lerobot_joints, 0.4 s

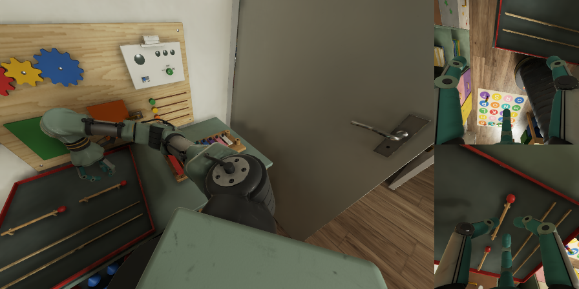R joints 68 37 -51 78 121 -141 -46, 579 -306 118, 0 0 -100, -66 75 0, 30, tips 0 -23 147, 20 11 147, -20 11 146. L joints 113 19 -104 70 -105 113 -78, 578 117 291, 0 0 -100, 0 -100 0, 142, tips 0 82 147, 71 -41 147, -71 -41 147. Torso joints 248. Base. Head -75 41. Camera 49 -82 591, 20 -72 -66, -96 -27 0
{"right_j1.pos": 68.0, "right_j2.pos": 36.9, "right_j3.pos": -51.0, "right_j4.pos": 77.7, "right_j5.pos": 120.8, "right_j6.pos": -141.0, "right_j7.pos": -46.4, "right_grip.pos": 21, "right_thumb_x.pos": 0.0, "right_thumb_y.pos": -23.1, "right_thumb_z.pos": 146.7, "right_index_x.pos": 20.2, "right_index_y.pos": 11.2, "right_index_z.pos": 146.5, "right_middle_x.pos": -19.7, "right_middle_y.pos": 11.1, "right_middle_z.pos": 146.5, "left_j1.pos": 113.4, "left_j2.pos": 19.0, "left_j3.pos": -103.7, "left_j4.pos": 70.1, "left_j5.pos": -104.6, "left_j6.pos": 112.7, "left_j7.pos": -78.0, "left_grip.pos": 100, "left_thumb_x.pos": 0.0, "left_thumb_y.pos": 82.0, "left_thumb_z.pos": 146.6, "left_index_x.pos": 71.1, "left_index_y.pos": -41.0, "left_index_z.pos": 146.5, "left_middle_x.pos": -71.1, "left_middle_y.pos": -41.0, "left_middle_z.pos": 146.5, "t1.pos": 247.8, "forward.pos": 0.0, "left.pos": 0.0, "turn_left.pos": 0.0, "pan.pos": -74.6, "tilt.pos": 41.4}

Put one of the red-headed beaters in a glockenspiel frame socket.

{"right_j1.pos": 65.4, "right_j2.pos": 32.2, "right_j3.pos": -48.4, "right_j4.pos": 73.9, "right_j5.pos": 114.5, "right_j6.pos": -139.6, "right_j7.pos": -55.4, "right_grip.pos": 21, "right_thumb_x.pos": 0.0, "right_thumb_y.pos": -23.2, "right_thumb_z.pos": 146.7, "right_index_x.pos": 20.6, "right_index_y.pos": 11.1, "right_index_z.pos": 146.3, "right_middle_x.pos": -19.9, "right_middle_y.pos": 11.1, "right_middle_z.pos": 146.6, "left_j1.pos": 113.4, "left_j2.pos": 19.0, "left_j3.pos": -103.7, "left_j4.pos": 70.1, "left_j5.pos": -104.6, "left_j6.pos": 112.8, "left_j7.pos": -78.0, "left_grip.pos": 100, "left_thumb_x.pos": 0.0, "left_thumb_y.pos": 82.0, "left_thumb_z.pos": 146.6, "left_index_x.pos": 71.1, "left_index_y.pos": -41.0, "left_index_z.pos": 146.5, "left_middle_x.pos": -71.1, "left_middle_y.pos": -41.0, "left_middle_z.pos": 146.5, "t1.pos": 247.5, "forward.pos": 0.1, "left.pos": 0.0, "turn_left.pos": 0.0, "pan.pos": -74.4, "tilt.pos": 41.5}
